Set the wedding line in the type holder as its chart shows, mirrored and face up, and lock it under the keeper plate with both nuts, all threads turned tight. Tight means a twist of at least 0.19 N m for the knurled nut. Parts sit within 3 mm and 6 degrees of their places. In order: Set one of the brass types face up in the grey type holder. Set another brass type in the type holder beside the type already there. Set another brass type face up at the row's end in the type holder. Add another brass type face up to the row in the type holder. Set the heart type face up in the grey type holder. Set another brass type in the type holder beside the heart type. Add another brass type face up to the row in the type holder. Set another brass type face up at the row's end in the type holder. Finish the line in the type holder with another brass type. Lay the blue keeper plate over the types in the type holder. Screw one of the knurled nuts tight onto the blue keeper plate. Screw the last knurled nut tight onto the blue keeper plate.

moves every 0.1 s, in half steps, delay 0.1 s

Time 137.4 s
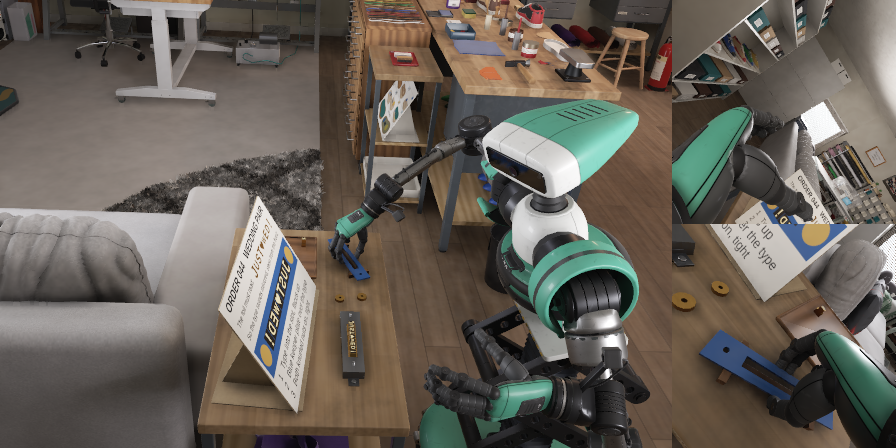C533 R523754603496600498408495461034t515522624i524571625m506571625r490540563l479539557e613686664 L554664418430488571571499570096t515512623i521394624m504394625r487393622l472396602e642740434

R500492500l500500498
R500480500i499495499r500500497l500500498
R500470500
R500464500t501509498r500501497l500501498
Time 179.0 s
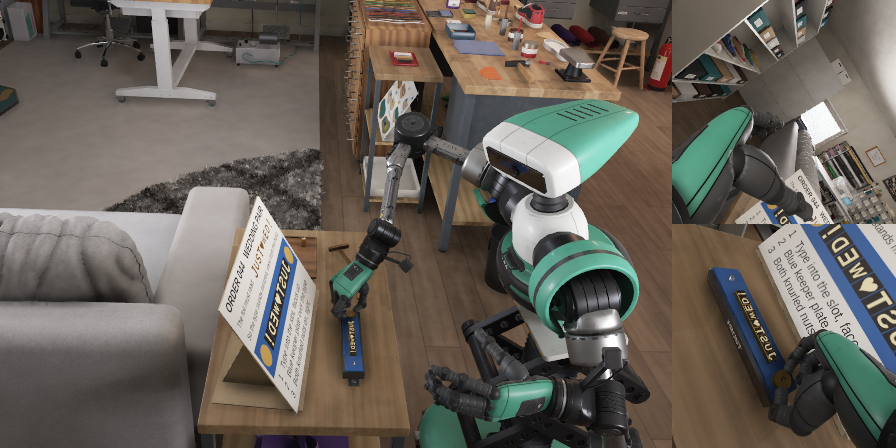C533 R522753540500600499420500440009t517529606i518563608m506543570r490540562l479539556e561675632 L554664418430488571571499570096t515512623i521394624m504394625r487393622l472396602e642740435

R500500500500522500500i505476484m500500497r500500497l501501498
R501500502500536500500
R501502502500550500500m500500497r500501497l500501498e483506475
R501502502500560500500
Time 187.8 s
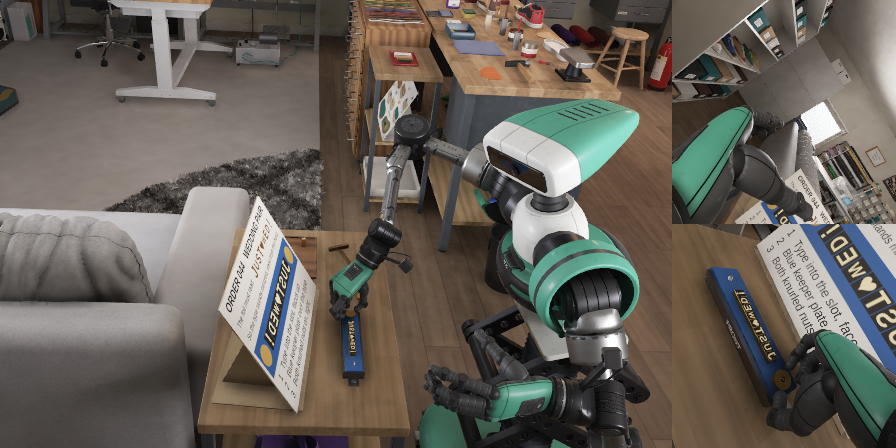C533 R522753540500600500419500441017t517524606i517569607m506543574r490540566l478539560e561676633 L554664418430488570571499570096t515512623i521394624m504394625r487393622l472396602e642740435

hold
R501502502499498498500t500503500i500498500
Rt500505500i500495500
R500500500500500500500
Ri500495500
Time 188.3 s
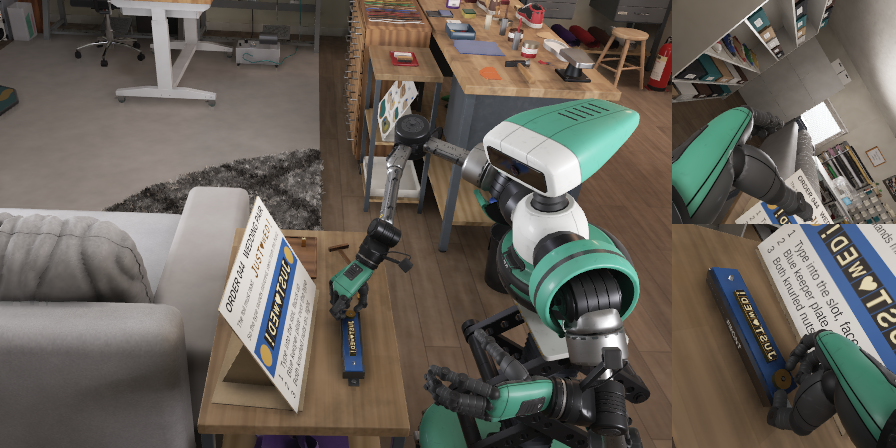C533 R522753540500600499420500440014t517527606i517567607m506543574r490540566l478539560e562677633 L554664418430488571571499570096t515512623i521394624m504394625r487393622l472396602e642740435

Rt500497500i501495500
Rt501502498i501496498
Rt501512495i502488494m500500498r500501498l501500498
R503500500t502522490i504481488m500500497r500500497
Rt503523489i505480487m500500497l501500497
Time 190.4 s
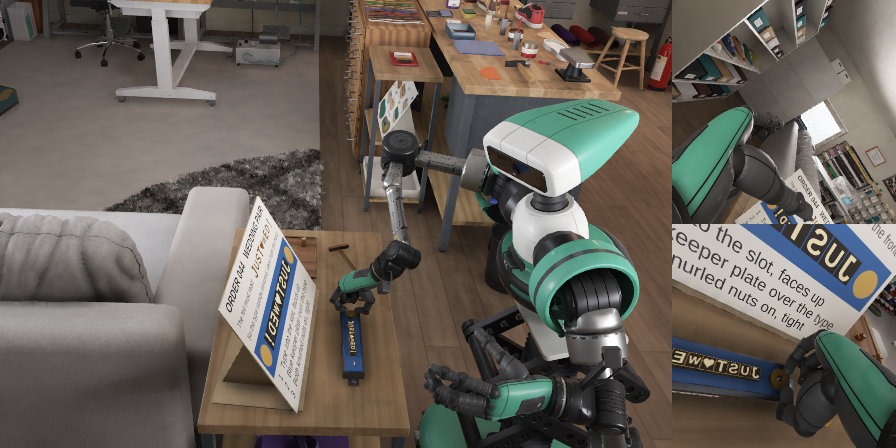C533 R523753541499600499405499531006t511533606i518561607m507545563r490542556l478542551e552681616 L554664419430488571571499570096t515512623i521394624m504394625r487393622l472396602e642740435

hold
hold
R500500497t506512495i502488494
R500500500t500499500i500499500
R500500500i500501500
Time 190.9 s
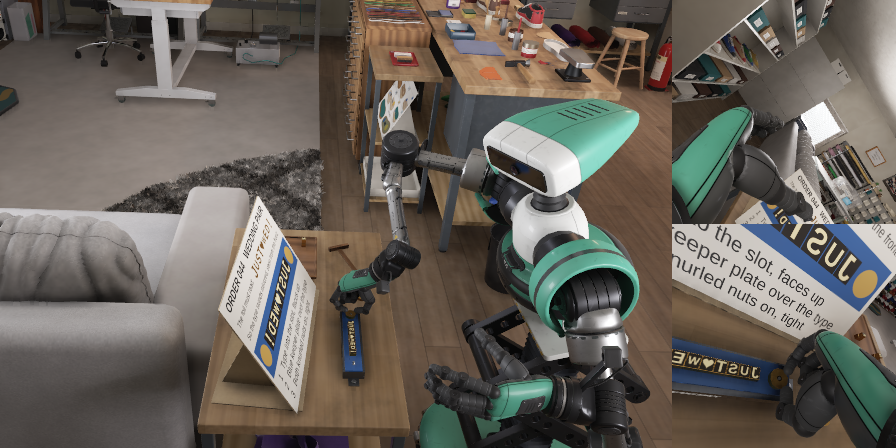C533 R523753542499600499405500532005t511533606i518561608m507545563r490542556l478542551e552681615 L554664418430488570571499570096t515512623i521394624m504394625r487393622l472396602e642740435

R500498500t500498500i500502500
Rt500497500i500503500
Rt500497500i500503500
Rt502493501i499506500m500499504r500500503l501498503
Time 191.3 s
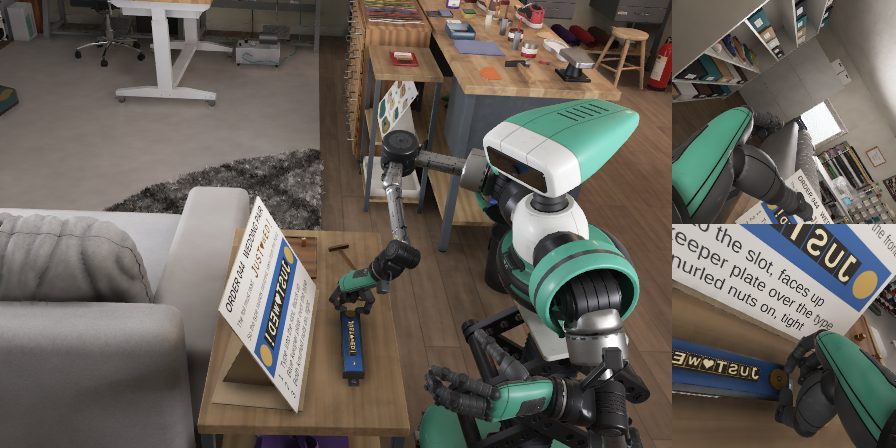C533 R523753541499600499405500532009t511530606i518564608m507545563r490542556l478542551e552680616 L554664418430488570571499570096t515512623i521394624m504394625r487393622l472396602e643740435

Rt504495500m500498507r500499503l500499503
Rt504496500i499504500m500498507r500498507l501498506
Rt504499500m500499507l500500504
R500500500500496500500l500500503
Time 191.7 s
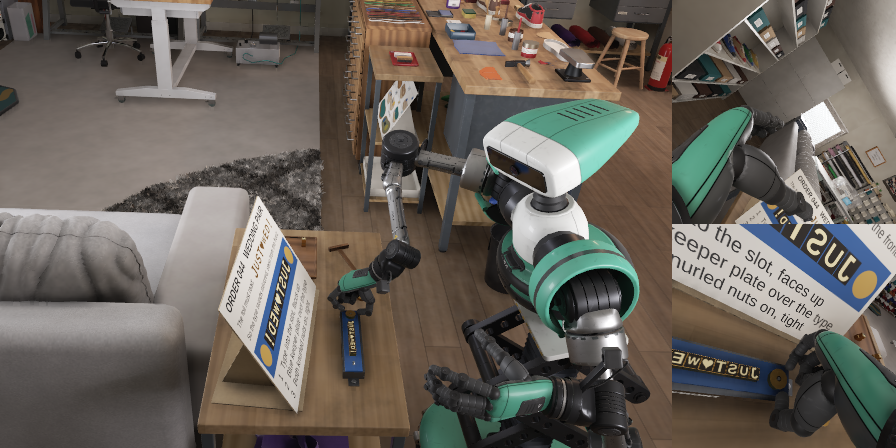C533 R523753542499600499405500532017t515524606i517569608m507543570r490541561l478540555e552680616 L554664418430488571571499570096t515512623i521394624m504394625r487393622l472396602e642740435

R500500500500486500500m500500503r500500502l500500502
R499500498500462500500m500501502r500500502e511488528
R497500497500438500500r500500502
R497500497499416498500r500500502l500500501e531486563
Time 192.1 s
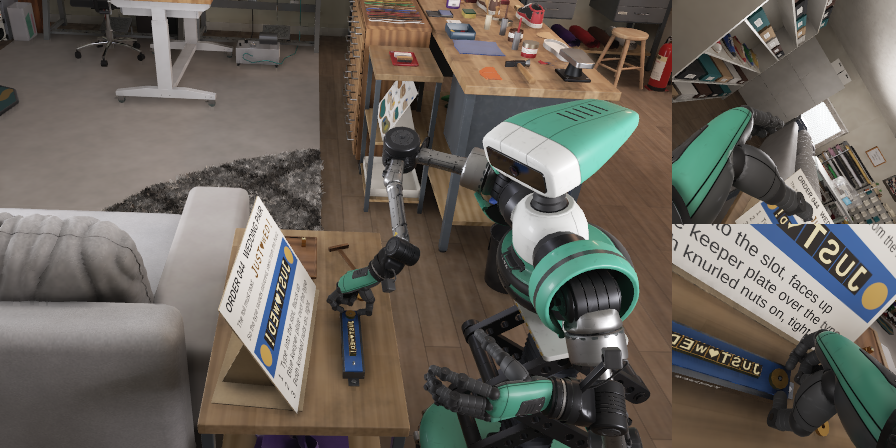C533 R523753541500600499401500513017t517524607i517570608m507544574r490540564l478540558e553679619 L554664418430488571571499570096t515512623i521394624m504394625r487393622l472396602e642740435

R496498495499404498500
R498498494498412501500
R497500497498432501500l501499501e522490534
R499498498497458500500
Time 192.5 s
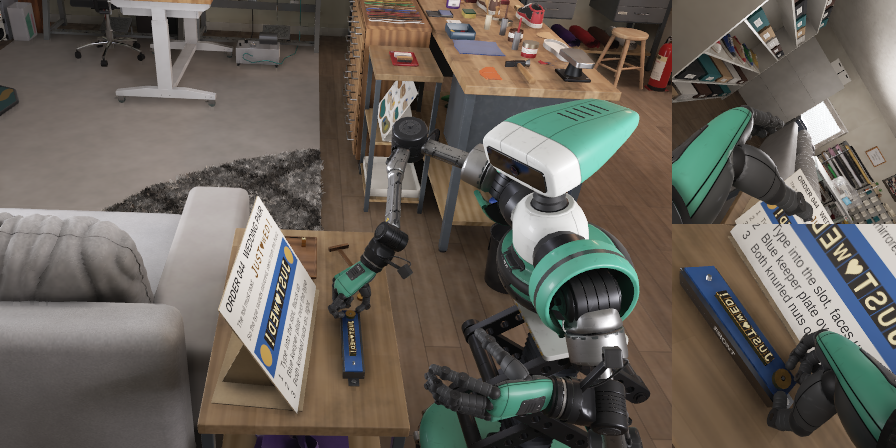C533 R522753540500600500412500452017t517524607i517569608m507544574r490540566l478540559e560677630 L554664418430488571571499570096t515512623i521394624m504394625r487393622l472396602e642740435

R499498498497480500500
hold
hold
hold
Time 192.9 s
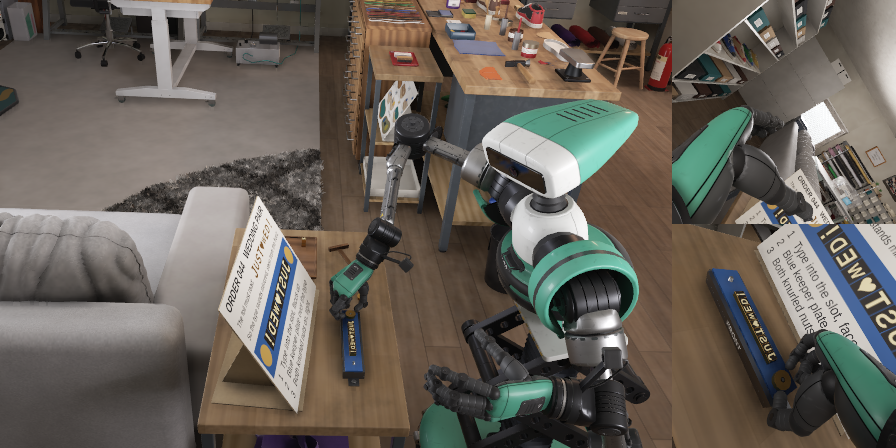C533 R522753540500600499420499441017t517524607i517569608m507544574r490540566l479539560e561676633 L554664418430488571571499570096t515512623i521394624m504394625r487393622l472396602e642740434

R501502502500500500500
R501504502t501503500i501497500
Rt501505500i501495500
hold
Ri500495500
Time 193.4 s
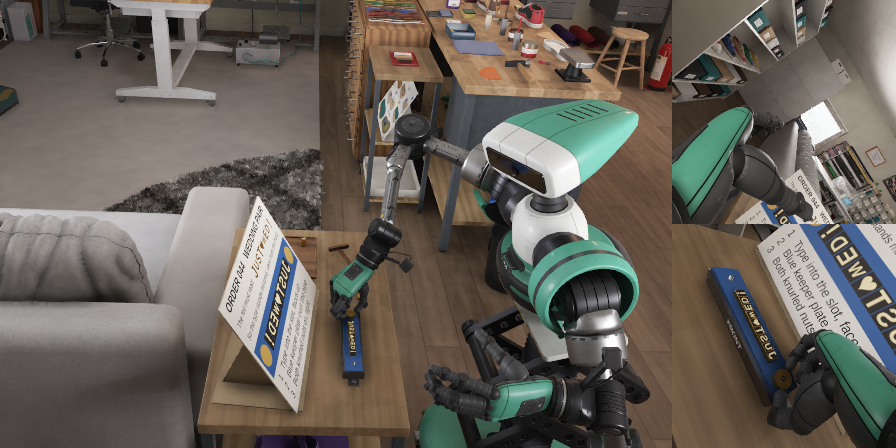C533 R522753540500600499420499440014t517527607i518567607m507544574r490540566l479539560e561676633 L554664418430488571571499570096t515512623i521394624m504394625r487393622l472396602e642740434

Rt500499499i499500500
Rt500506496i501492496m500500499r500500499l500500499
Rt501516492i503484491m500500497r500500497l500500497
Rt503522489i505478487
Rt502520491i504480489m500500497r500500497l501500497
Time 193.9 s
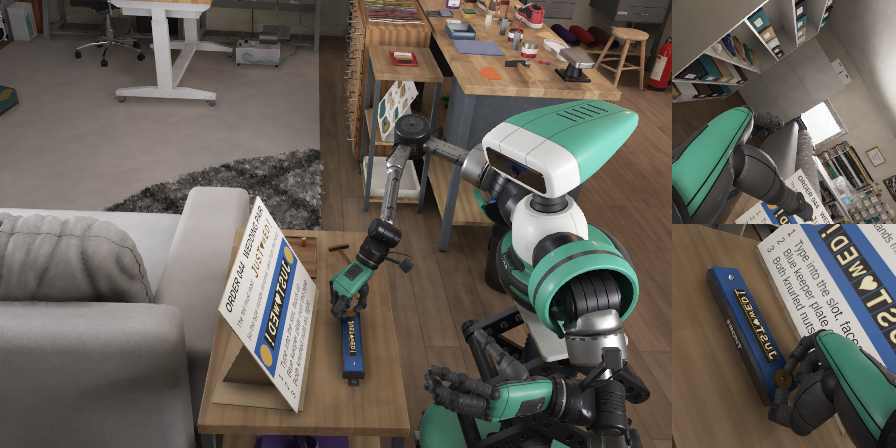C533 R522753540500600499420500441010t517529605i518564607m507544573r490540565l479539558e561676633 L554664418430488571571499570096t515512623i521394624m504394625r487393622l472396602e642740434

R500500500500504500500t502517493i504482491m500500497r500500497l501501498
R500500500500508500500t502515493i503484492m500500497l501501498
R501502502500522500500t502518492i504482490m500500497r500500497l500500498
R501502502500536500500t503520490i504480488m500500497l500500498
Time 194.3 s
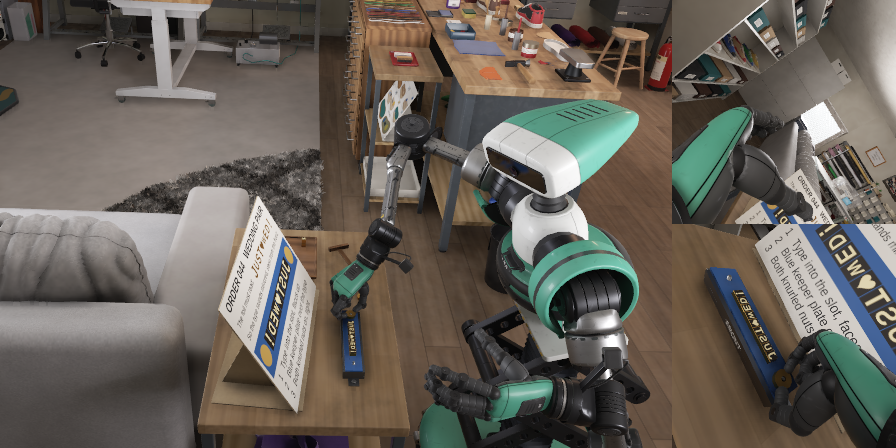C533 R522753540500600499418500443009t517530606i518564608m507544569r491540561l479540555e561676633 L554664418430488571571499570096t515512623i521394624m504394625r487393622l472396602e642740434

R501502502501550502500t504522488i505478486m500500497r499500497l500500498e483506475
R503502503501560502500t506523487i505477485m500500497l500501498
R503502503500564500500m500500497r500501498
R503502503500566500500l500501499e473508451
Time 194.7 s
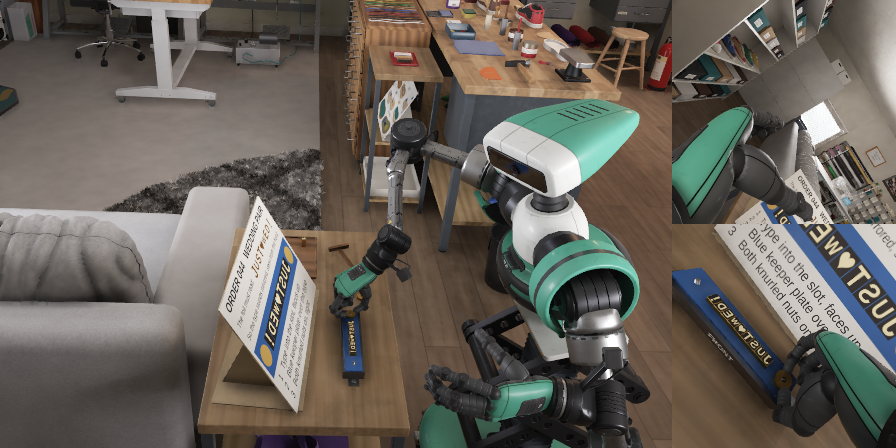C533 R522753540500600499404499472009t513530606i518564608m507544565r490540558l479540553e558678628 L554664418430488570571499570096t515512623i521394624m504394625r487393622l472396602e642740435

R503502500500564500500
R504502499500558500500m500501499r499501499l500501499
R504502499502546499500
R503502497502532499500e488502465
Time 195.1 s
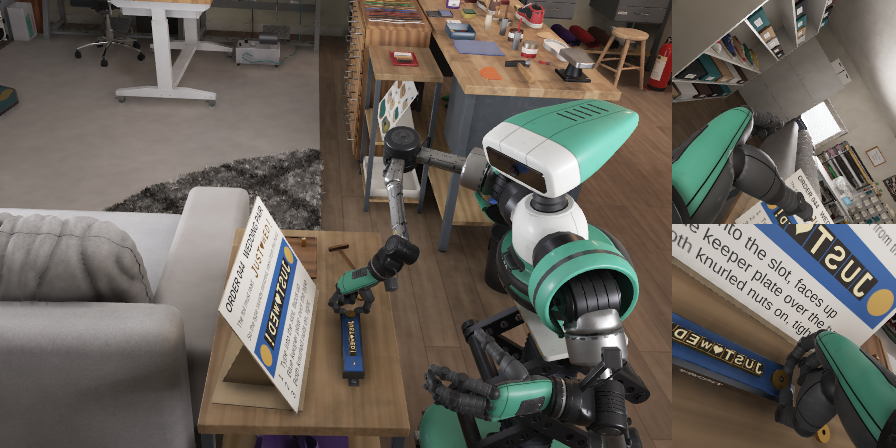C533 R522753541499600498401500517008t511531606i518562608m507544563r490541557l478541552e553680619 L554664418430488571571499570096t515512623i521394624m504394625r487393622l472396602e642740435

R503502495500518500500t510522487i504480486r500502499
hold
hold
hold
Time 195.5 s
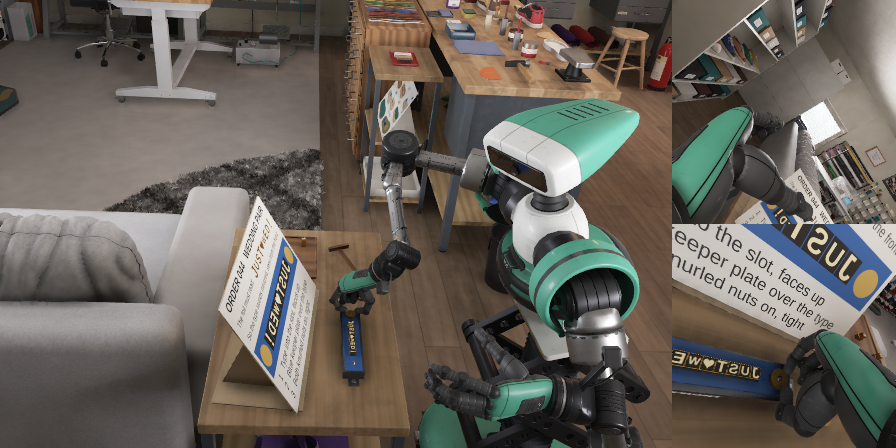C533 R523753541499600499405500532006t511532606i518562607m507545563r490543556l478542551e552680615 L554664419430488571571499570096t515512623i521394624m504394625r487393622l472396602e642740435

R500502497t507511495i502489494
R501502502t500499500i500499500
R501500502i500501500
R500500500t499498500i499502500
Rt499497501i499503500
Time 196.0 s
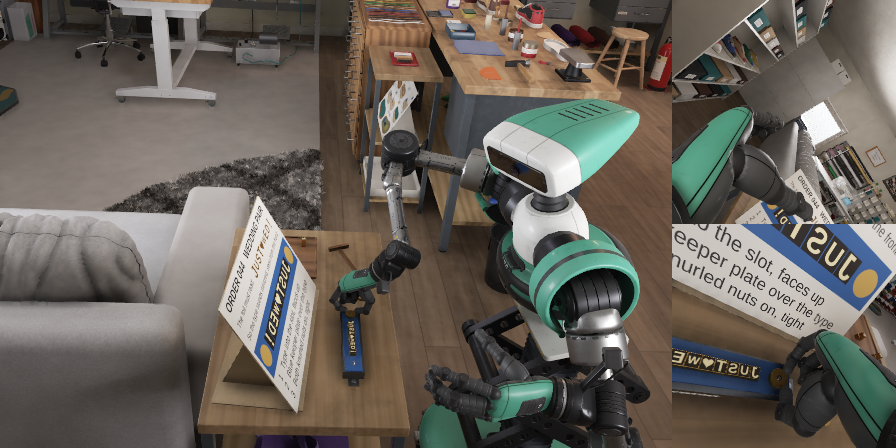C533 R523753542499600499405500532007t512532606i519562607m507545563r490543556l478542551e552680616 L554664418430488570571499570096t515512623i521394624m504394625r487393622l472396602e643740435

Rt500496500i500503500
Rt502494501i500505500m500499504r500498503l500499503
Rt504495500i499505500m500499506r500499503
Rt505497500m500500506r500498507l501498506
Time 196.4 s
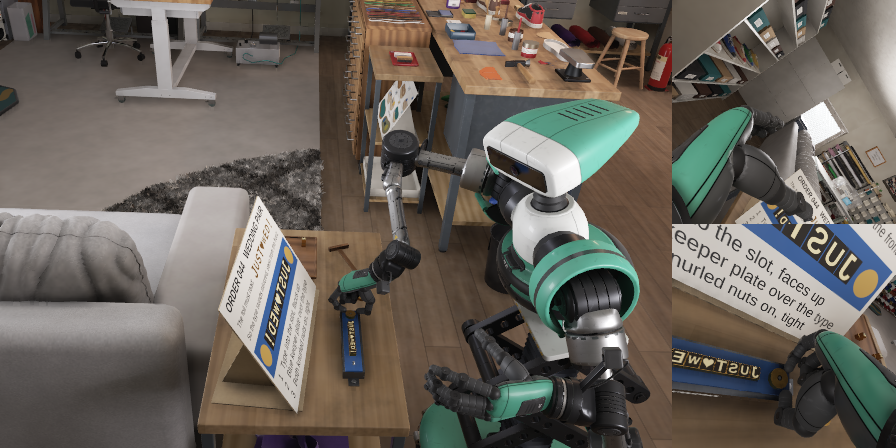C533 R523753542499600499405500532013t511527606i518566607m507545563r490543556l478542551e552680616 L554664418430488570571499570096t515512623i521394624m504394625r487393622l472396602e642740435

Rm500500506r500500504
R500500500500494500500m500500505r500500502l500500503
R500500500500484500500t501500500m500499504r500500502l500500502
R499500498500462500500l500500502
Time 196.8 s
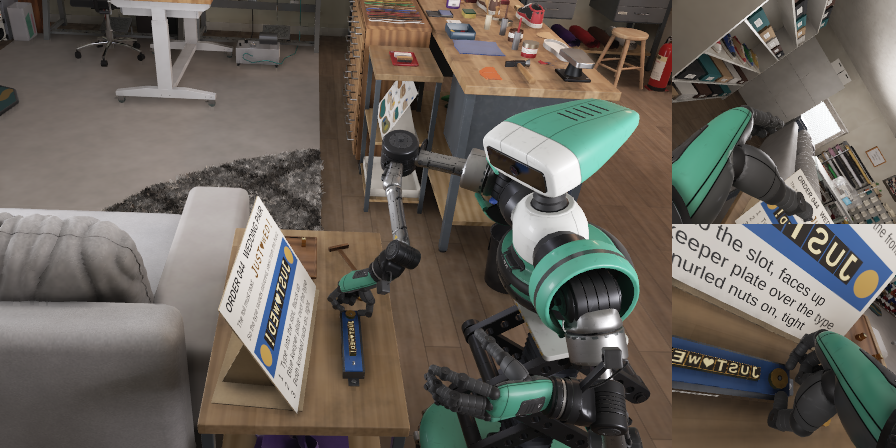C533 R523753541500600499405500530017t516524606i517569607m507544572r490541562l479540557e552680616 L554664418430488571571499570096t515512623i521394624m504394625r487393622l472396602e642740435

R497500497500438500500r500500502l501499502
R497500497500416500500r500500502e530484561
R496500495500406500500i500500501
R496498495500414500500m499500501r500499501
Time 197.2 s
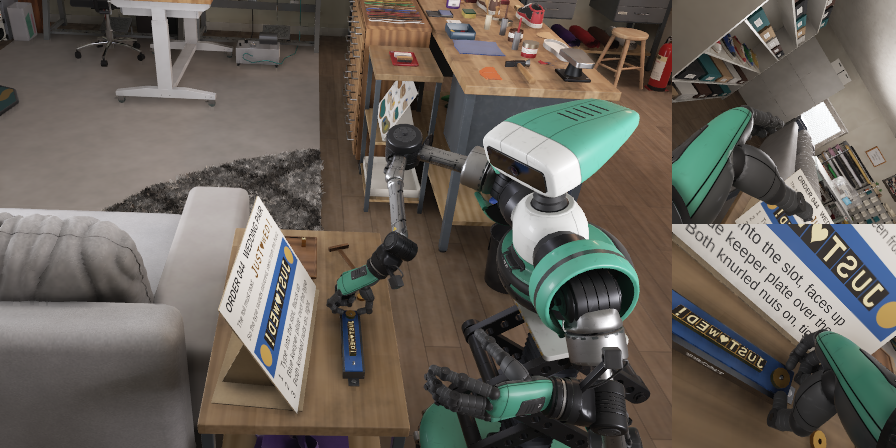C533 R522753541500600500401500489017t517524606i517569607m507543574r490541565l479539559e556679625 L554664418430488571571499570096t515512623i521394624m504394625r487393622l472396602e642740435

R497498497497432500500r500499501
R499500498497458500500i500501501e514490519
R500500500499480498500
R500500500500494500500
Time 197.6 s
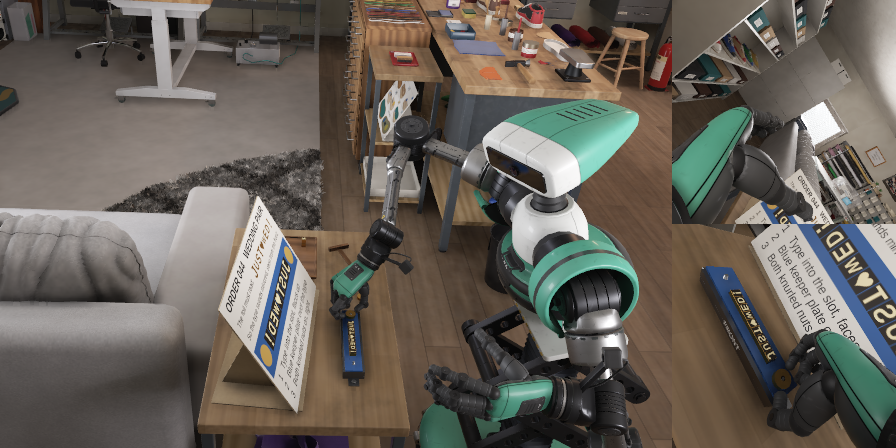C533 R522753540500600500418500443017t517524606i517569608m506543574r490540566l479539559e561677633 L554664418430488571571499570096t515512623i521394624m504394625r487393622l472396602e642740435

hold
R500500500
hold
Ri499501500
hold
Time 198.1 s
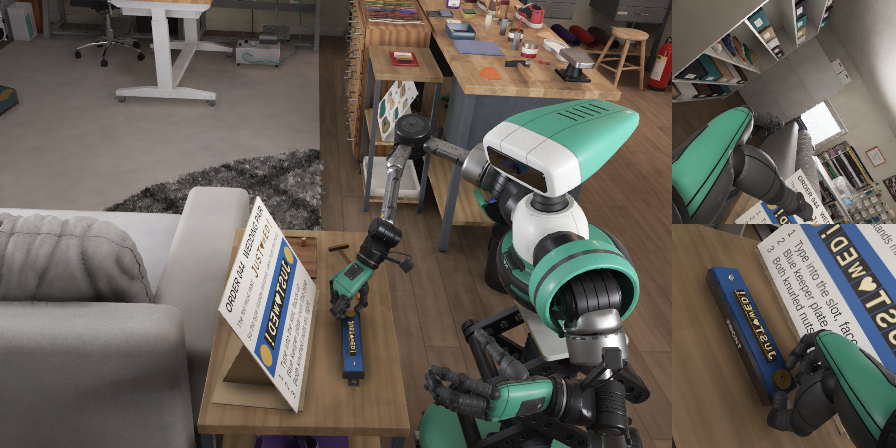C533 R522753540500600500420500440017t517524606i517570608m506543574r490540566l479539559e561676633 L554664418430488571571499570096t515512623i521394624m504394625r487393622l472396602e642740435

Rt501503500i500497500
Rt501505500i501495500
hold
Ri500495500
Rt500498500i500499500
Rt500506497i501491496m501500498r500500499l500500499
Rt501516492i503484490m501500497r500500497l500500497
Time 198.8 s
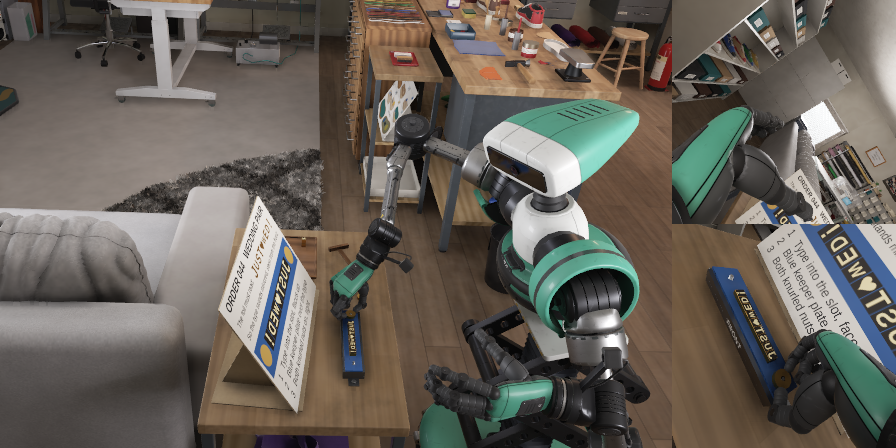C533 R522753540500600500420500441012t517528607i517565608m506543574r490540566l479539559e561676633 L554664418430488571571499570096t515512623i521394624m504394625r487393622l472396602e642740435

Rt503523488i505478486m500500497
Rm500500497r500500497
R501500502500506500500t503523488i505477486m500500497r500500497l501501497
R501500502500518500500m500500497
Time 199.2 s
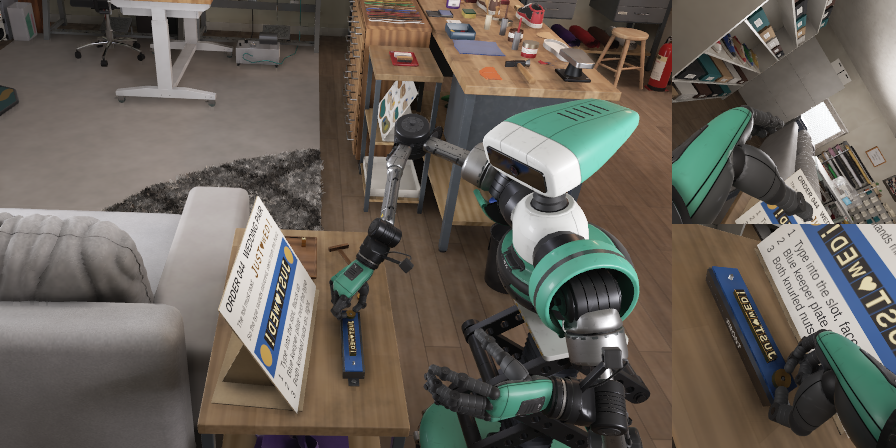C533 R522753540500600500419500441009t517530606i518564607m506543570r490540563l479539557e561676633 L554664418430488571571499570096t515512623i521394624m504394625r487393622l472396602e642740435

R501502502500534500500t503523487m500500497r500500497
R501502502500546500500i505476485m500500497r500500497l500500498
R501502502500542500500
R500502503500528500500m500500497r500501498l500500498
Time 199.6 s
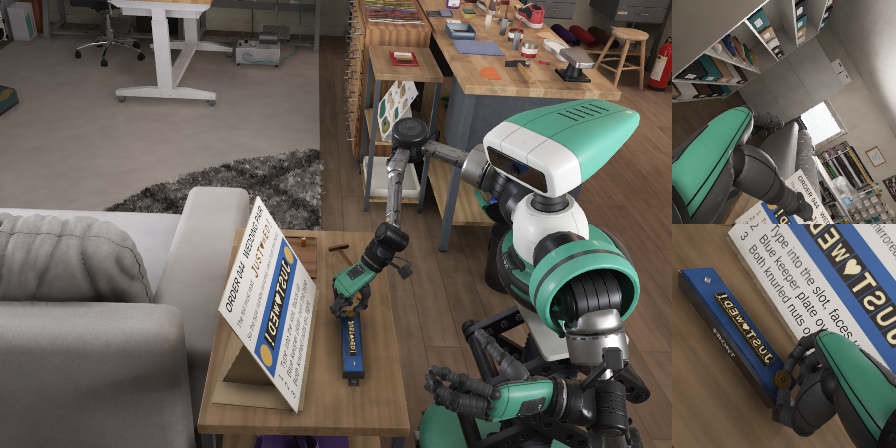C533 R522753540500600499407500463008t513530606i518564608m506543567r490540559l479540553e560678631 L554664418430488570571499570096t515512623i521394624m504394625r487393622l472396602e642740435

R501502504500514500500
hold
Rt509523486m500501498r499501499l500501499
R500502503500502500500
Rt507518491i503481489m500501499r500501499
R501502502500500500500t502507497i501493497m500500501r501500500e499494498
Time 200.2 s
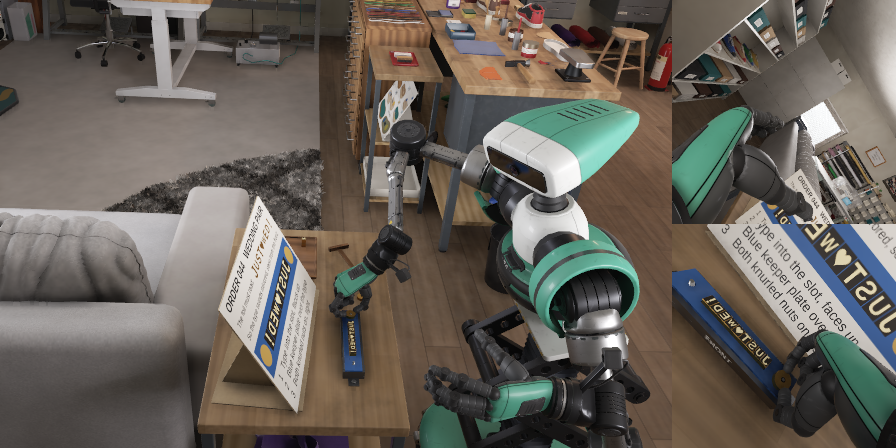C533 R522753540500600499404499471009t513530607i518564608m506544563r490541557l478541551e558679629 L554664418430488570571499570096t515512623i521394624m504394625r487393622l472396602e642740435

Rt499499500i499500500m500499501l500499501
R502500499t499498500i499501500m500499501r500499501
Rt499497500i499502500
Rt500497500i500502500
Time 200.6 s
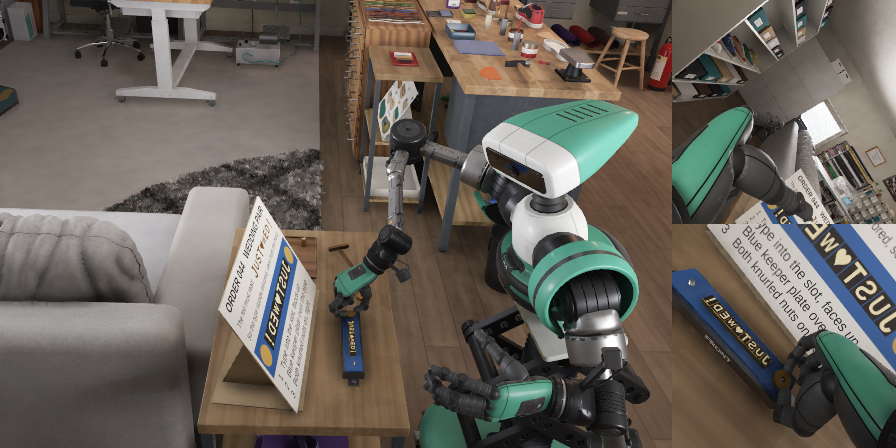C533 R522753540500600499404500471010t513529607i518565608m506544564r491541557l478540552e558678628 L554664418430488571571499570096t515512623i521394624m504394625r487393622l472396602e642741434

Rt500495500i499505500m500500502r500500501l501500501
Rt502497500i499505499m500500506r500500504
R500498500t503498500i499503499m500500506r500499504l501499505
Rt504500500m500500506r500498503
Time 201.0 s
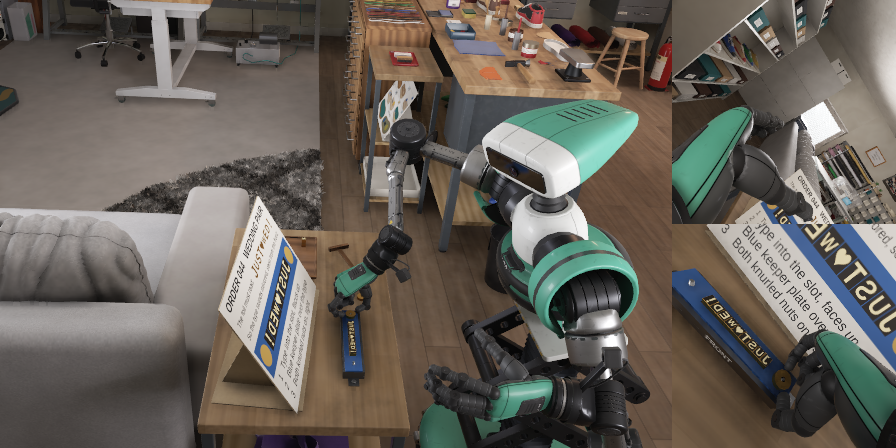C533 R522753540500600499404500471017t513524607i517569608m506543566r491541559l479540553e558678628 L554664418430488571571499570096t515512623i521394624m504394625r487393622l472396602e642740434

Ri500499500m500500505r500500502
Rr500500502l500500502
R500498500l500500502
Rr500500502
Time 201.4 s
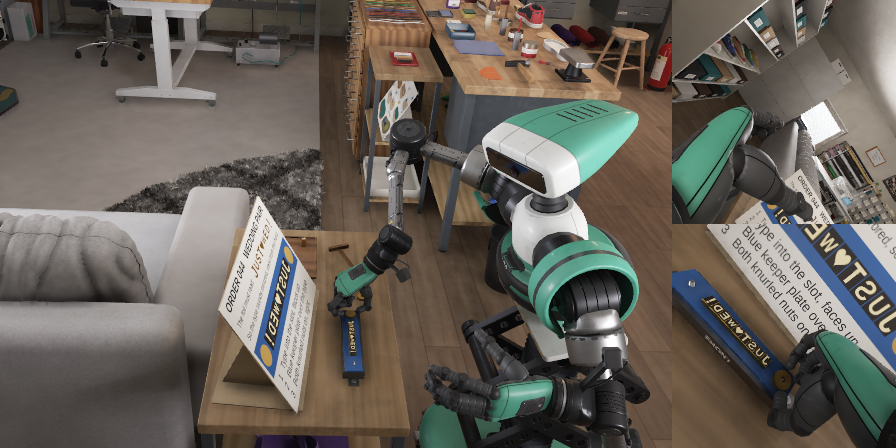C533 R522752540500600499404500471017t517524607i517569608m506543573r491540563l479539558e558678628 L554664418430488571571499570096t515512623i521394624m504394625r487393622l472396602e642740434

hold
Rr499500502l500500501
Rr499501501
R500496500t500498500i500502500r500501501
R500492500
R500484503500498500500t500498500
R502474506500496500500
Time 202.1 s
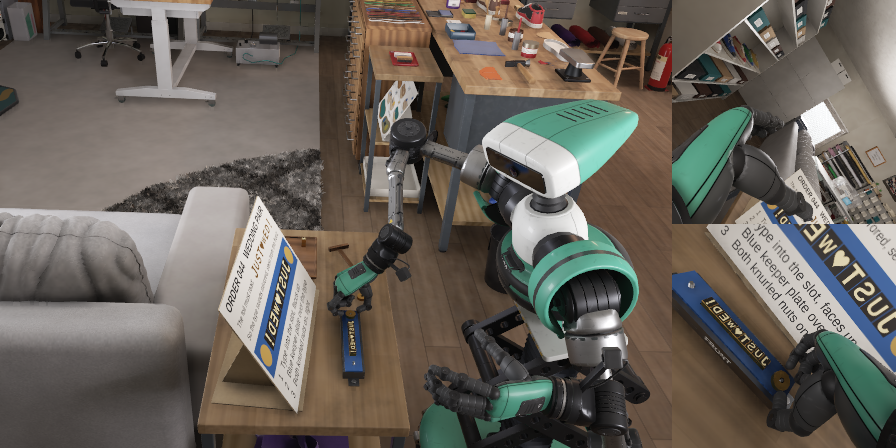C533 R522752540500600499404500471019t517523606i517571608m506543574r490540566l479539560e558677629 L554664418430488571571499570096t515512623i521394624m504394625r487393622l472396602e642740434

R508472525500488500500
R519482552502472499500
R526492578500458497500e576498590
R532500597500448497500e602506604
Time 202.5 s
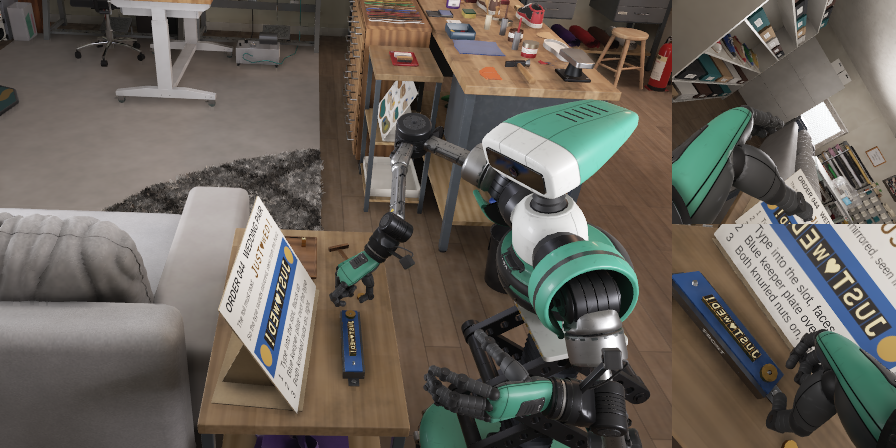C533 R524747545500600500408500461020t517522606i517571608m506543574r490540566l479539560e564676636 L554664418430488571571499570096t515512623i521394624m504394625r487393622l472396602e642740434

R530506588500452500500e598516584
R523516562498466501500e574518557
R512524535500480500500
R506536516500490497500
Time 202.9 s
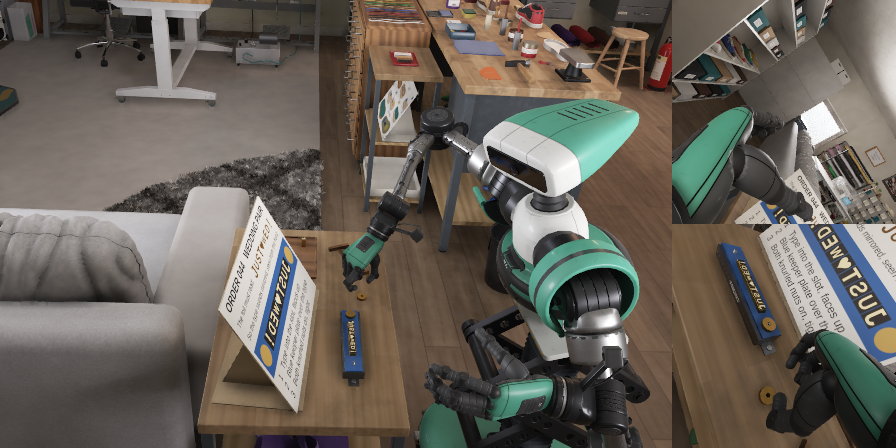C533 R530748563500600500425499434020t517522607i517571608m506543574r490540566l479539560e583678653 L554664419430488571571499570096t515512623i521394624m504394625r487393622l472396602e642740435

R501530504
R500518500
R500506500
R500502500
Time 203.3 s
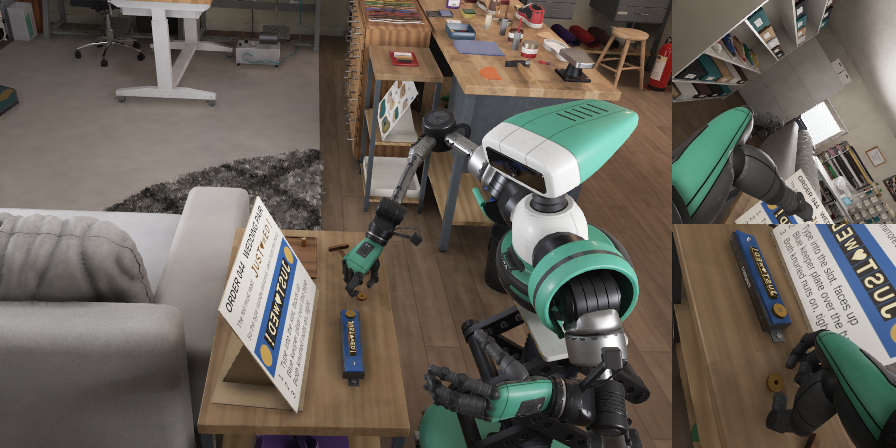C533 R531754564501600500428500431020t517522607i517571608m506543574r490540566l479539560e584680654 L554664418430488571571499570096t515512623i521394624m504394625r487393622l472396602e642740434

hold
hold
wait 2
R500500500500502500500
R499504498
